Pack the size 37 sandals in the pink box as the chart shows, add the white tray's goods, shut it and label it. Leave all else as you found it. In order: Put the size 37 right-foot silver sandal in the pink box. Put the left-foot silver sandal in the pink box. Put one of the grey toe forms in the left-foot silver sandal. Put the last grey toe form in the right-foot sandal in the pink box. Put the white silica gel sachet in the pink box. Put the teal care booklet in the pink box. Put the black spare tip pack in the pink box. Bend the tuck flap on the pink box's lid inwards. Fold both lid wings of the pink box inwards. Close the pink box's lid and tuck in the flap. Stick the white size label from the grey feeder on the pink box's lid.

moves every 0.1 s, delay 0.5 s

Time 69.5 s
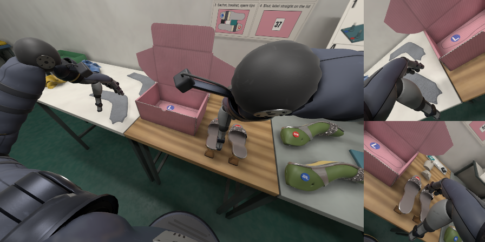C545 R527563306500600500535500594096t515488623i521606624m504606625r487607622l472604602e599524279 L427572352500600500465500406096t515512623i521394624m504394625r487393622l472396602e373571284 E521546

hold
R500498500 L500498500
R500495500e500495500 L500495500e500495500
R500490500e500489500 L500489500e500490500
R500485499e500484500 L500484500e500485500
R500480499e500481500 L500480499e500481500
R500476500e500478500 L500477499e500477501
R500474500e500477499 L500474500e499474501
R500478500e500479500 L500478500e500478501
R500479500e500480500 L501480500e500480500
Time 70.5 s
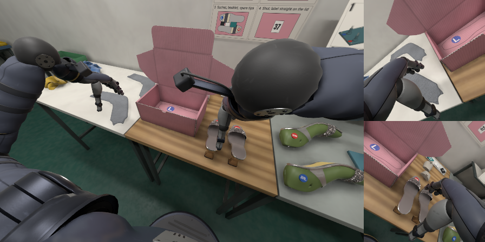C545 R527563306500600500535500594096t515488623i521606624m504606625r487607622l472604602e599524279 L427571352500600500465500406096t515512623i521394624m504394625r487393622l472396602e373570284 E521546

R500481500e500481500 L501481500e500481500
R500482500e500482500 L500482500e500482500
R501483500e501482500 L500482500e500483500
R501480500e500480500 L500480500e500480500
R500479499e500479500 L500479500e500479500
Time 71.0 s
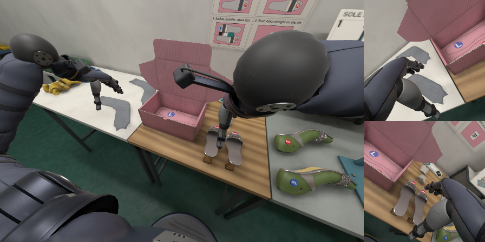C545 R527561306500600500535500594096t515488623i521606624m504606625r487607622l472604602e599524279 L427570352500600500465500406096t515512623i521394624m504394625r487393622l472396602e373569284 E521546

R500480499e500480500 L500480500e500480500
R500480500e500480500 L500480499e500480500
R500480500e500480500 L500481500e500481500
R500480500e500480500 L500480500e500480500
R500480500e500480500 L500479500e500480500
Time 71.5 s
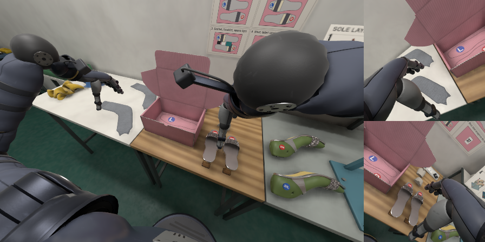C545 R527561306500600500535500594096t515488623i521606624m504606625r487607622l472604602e599525279 L427570352500600500465500406096t515512623i521394624m504394625r487393622l472396602e373570284 E521546

R500480500e500480500 L500480500e500480500
R500481500e500481500 L500481500e500481500
R500482500e500482500 L500482499e500482500
R500483500e500483501 L501483499e500483500
R500481499e500481500 L501481500e500481500
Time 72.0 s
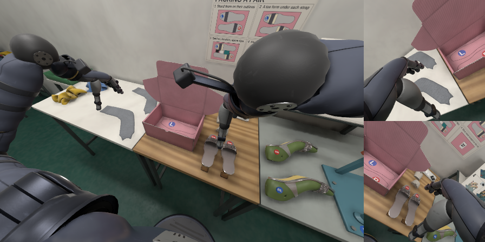C545 R527561306500600500535500594096t515488623i521606624m504606625r487607622l472604602e599523279 L427570352500600500465500406096t515512623i521394624m504394625r487393622l472396602e373569284 E521546

R500481499e500481500 L500480500e500480500
R500482500e500482500 L500482500e500482499
R500486500e501484501 L500487500e501486499
R501491500e501488501 L500491500e501491498
hold
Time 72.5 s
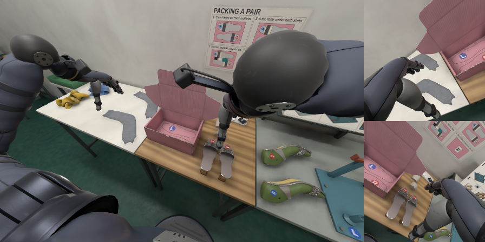C545 R527561306500600500535500594096t515488623i521606624m504606625r487607622l472604602e599524279 L427570352500600500465500406096t515512623i521394624m504394625r487393622l472396602e373569284 E521546

hold
R500500500
hold
hold
hold
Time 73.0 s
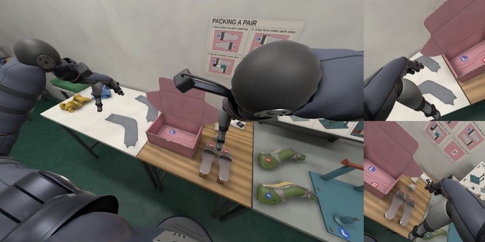C545 R528564306500600500535500594096t515488623i521606624m504606625r487607622l472604602e599525279 L427572352500600500465500406096t515512623i521394624m504394625r487393622l472396602e373571284 E521546

B500500505
B500500514
B500500525
R498499500 L498500499 B500500535
B500500545
B500500553
B500500560
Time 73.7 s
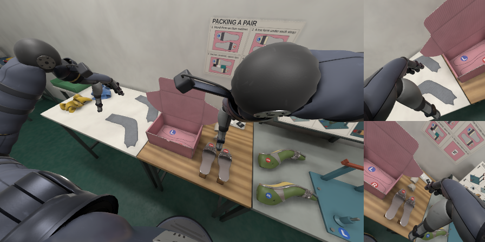C545 R527563306500600500535500594096t515488623i521606624m504606625r487607622l472604602e598525280 L427572352500600500465500406096t515512623i521394624m504394625r487393622l472396602e372571283 E521546

R500500500 B500500566
L499500499 B500500571
B500500575
B500500578
B500500580
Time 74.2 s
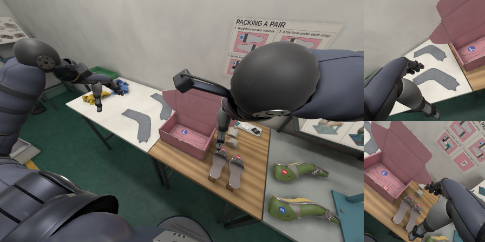C545 R527563306500600500535500594096t515488623i521606624m504606625r487607622l472604602e597525282 L427572352500600500465500406096t515512623i521394624m504394625r487393622l472396602e372571281 E521546

B500500580
B500500579
B500500576
B500500572
B500500567
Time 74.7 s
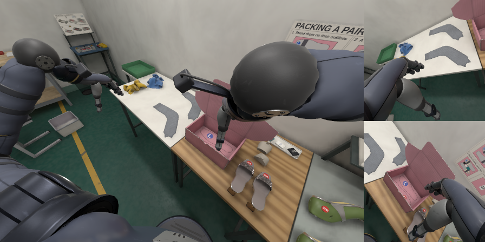C545 R527563307500600500535500594096t515488623i521606624m504606625r487607622l472604602e597525282 L427572352500600500465500406096t515512623i521394624m504394625r487393622l472396602e371572280 E521546

L501499500 B500500561
B500500553
B500500545
B500500536
B500500527
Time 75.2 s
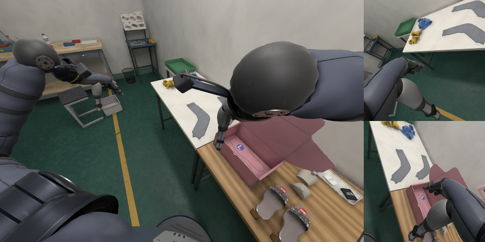C545 R527563307500600500535500594096t515488623i521606624m504606625r487607622l472604602e599525279 L427572352500600500465500406096t515512623i521394624m504394625r487393622l472396602e373572284 E521546

L502500500 B500500516
R502500499 L503500501 B501500507
B507500501
L501499500 B519500499
B533500499
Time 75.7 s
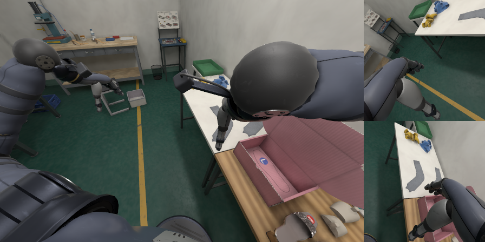C545 R527563307500600500535500594096t515488623i521606624m504606625r487607622l472604602e598525280 L427572352500600500465500406096t515512623i521394624m504394625r487393622l472396602e373571283 E521546

B545500500
B554500500
B559500500
B561500500
B558500500
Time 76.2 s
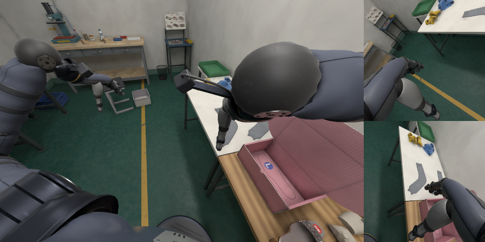C545 R528563307500600501535499594096t515488623i521606624m504606625r487607622l472604602e600525281 L427571353500600501465501406096t515512623i521394624m504394625r487393622l472396602e374571286 E521546

B552500500
B543500500
B532500501
B518500501
B506500497
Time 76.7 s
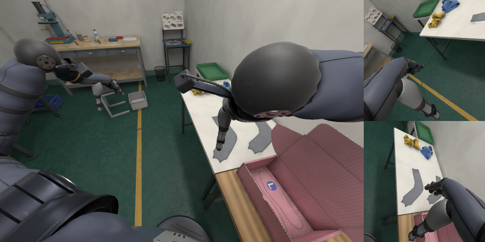C545 R528563306500600500535500594096t515488623i521606624m504606625r487607622l472604602e600525282 L427572352500600500465500406096t515512623i521394624m504394625r487393622l472396602e374571286 E521546

B500500486
B499500471
L502500501 B499500456
L504501503 B500500444
L504500502 B500500435
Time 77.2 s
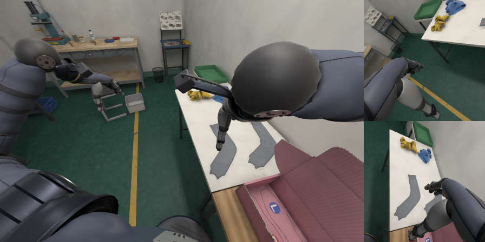C546 R527564306500600499535501594096t515488623i521606624m504606625r487607622l472604602e599525278 L427572352500600499465499406096t515512623i521394624m504394625r487393622l472396602e373571283 E521546

R502500499 B500500431
B500500430
R500499498 B500500432
B500500439
B500500449
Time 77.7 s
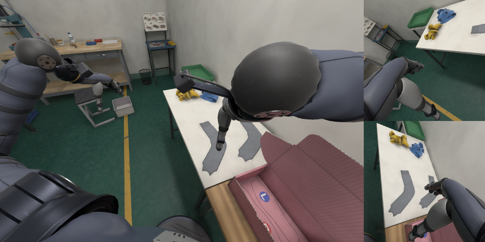C545 R528563306500600500535500594096t515488623i521606624m504606625r487607622l472604602e599525279 L428572352500600500465500406096t515512623i521394624m504394625r487393622l472396602e373570283 E521546

B500500462
L498500499 B500500477
R498499499
R497500500 L497500499
hold
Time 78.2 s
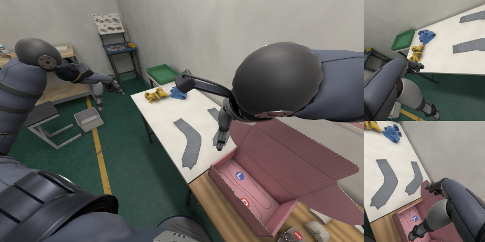C545 R528563306500600500535500594096t515488623i521606624m504606625r487607622l472604602e600525277 L428572352500600500465500406096t515512623i521394624m504394625r487393622l472396602e374570286 E521546

hold
hold
hold
hold
hold
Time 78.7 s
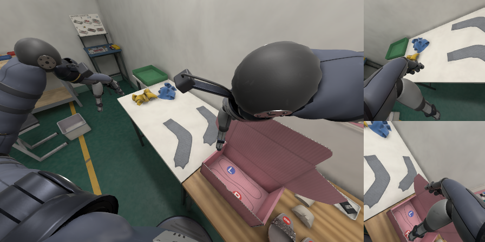C545 R527563306500600500535500594096t515488623i521606624m504606625r487607622l472604602e599525280 L427572352500600500465500406096t515512623i521394624m504394625r487393622l472396602e373571284 E521546

hold
E489501
E465505
E431509
E399513
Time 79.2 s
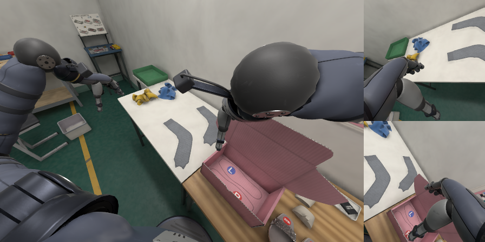C545 R527563306500600500535500594096t515488623i521606624m504606625r487607622l472604602e599525279 L427572352500600500465500406096t515512623i521394624m504394625r487393622l472396602e373571284 E521546

E375516
E365517
E370517
E389514
E420511
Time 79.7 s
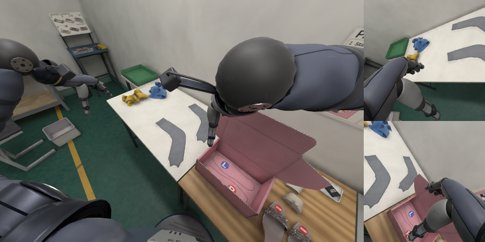C547 R514563311500600500518500598096t515488623i521606624m504606625r487607622l472604602e589524297 L407571338500600500482500402096t515512623i521394624m504394625r487393622l472396602e366570261 E510547

hold
hold
hold
hold
hold
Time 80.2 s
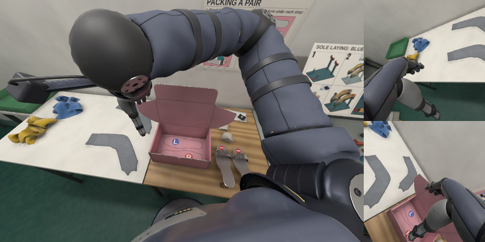C552 R461561303500600500453500588096t515488623i521606624m504606625r487607622l472604602e528523339 L360570258500600500547500412096t515512623i521394624m504394625r487393622l472396602e376569173 E472552

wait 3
Ri498500500m500487500r500495501
Ri496500500m500461491r500472499l501485506
Ri495500500m501444468r501440477l505454502
Rm502454454r502442452l507437477
Ri498500500m502478460r505467448l506454454
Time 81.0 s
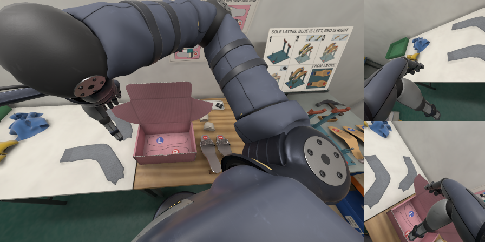C552 R454561299500600500444500583096t515488623i521606624m504606625r487607622l472604602e517522342 L358570244500600500556500417096t515512623i521394624m504394625r487393622l472396602e383569160 E466553

Rr502492472l504483460
Rr500500489l501500478
Rr500501496
R505503504499497501500t500502501i500498501e512501504
R515511512496491503500t500507502i500493502m500500498r500500497l500500498e539507513
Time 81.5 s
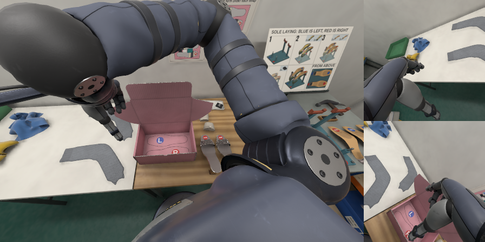C552 R454561299500600500444500583072t515488623i516604624m506544581r490540578l478539582e517522342 L358570244500600500556500417096t515512623i521394624m504394625r487393622l472396602e383569160 E466553

R525517520494486504500t500502501i500498501m500499500r500500499l500500499e560522520
R531519524493483505500m500500501e570535517
R531520524493483505500t500499500i500503499m500500501r500500501
R530522521493483505500
R530523517494483504500t500503501i499500500
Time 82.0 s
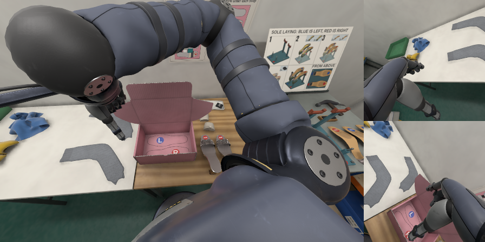C552 R456563302498600498439501579068t515490624i516602625m506544574r490540566l479539560e525524345 L359570244500600500556500417096t515512623i521394624m504394625r487393622l472396602e384569161 E466553

R533525515494483503500t500509502i500495501m500500498r500500499l500500499
R537528513495482503500t500503501i499500500m499500500r499500500l501500500
R540531510496482503500t500508502i500493502m500500499r500500499l500500499
R542532506497483502500t500497499i500502499m500500501r500500501l500500501
R542533500498484501500t500501500i500498500r501500500
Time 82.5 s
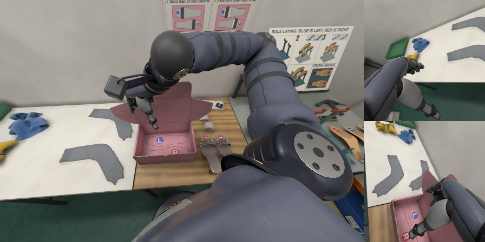C553 R472575312493598484417503555065t515492624i515599626m506544575r490540566l478539559e564544348 L358569244500600500556500417096t515512623i521394624m504394625r487393622l472396602e383569160 E466553

R541533496499485501500t500512501i500489501m500500498r500501498l501500498
R541533494501486500500t500500499i500500499m500500501r499500500l501500500
R541534494502488500500t500497498i500502498m500500501r500500501
R540535494503489500500i500507499m500500501
R540536495505490500500t500506501i500493501m500500498r500500499l500500499
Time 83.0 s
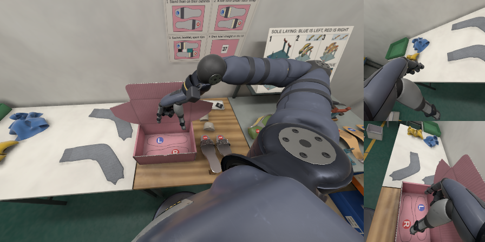C553 R496593316496597474403502523057t515497626i515595626m506544574r490540566l478539560e599552329 L358569244500600500556500417096t515512623i521394624m504394625r487393622l472396602e383569160 E466553

R539537495508491500500t500501500i500497500m500500499r499500500l500500501e517485467
R538538496510492500500t500507501i500492500m500500499r500500499l500500499e515486469
R537538497512494501500t500512500i501488500m500500497r500500497l500500497
R535540497511496501500t500498499i500505499m500500501r500500501l500500501
R528544498509497501500l500500502
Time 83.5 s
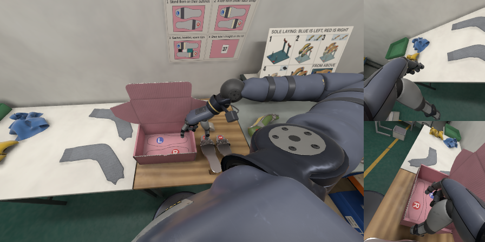C553 R516610313500598478400501504055t515499625i515594626m506544574r490540566l479539559e615545308 L358569244500600500556500417096t515512623i521394624m504394625r487393622l472396602e383569160 E466553

R518539498507497500500t500491499r500500502l500500502
R508521499i500504500
R502506500
R500500500
hold
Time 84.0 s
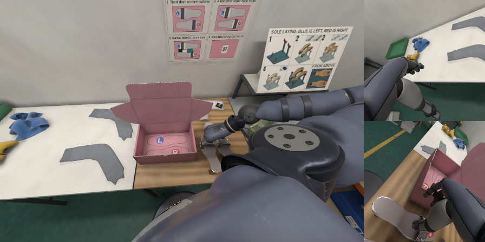C552 R536635312500600498400500494051t515502624i515592625m506543574r490540566l478539560e620539297 L358570244500600500556500417096t515512623i521394624m504394625r487393622l472396602e383569160 E466553

R500506500
R500524501
R501535501
R500533500
R500523500
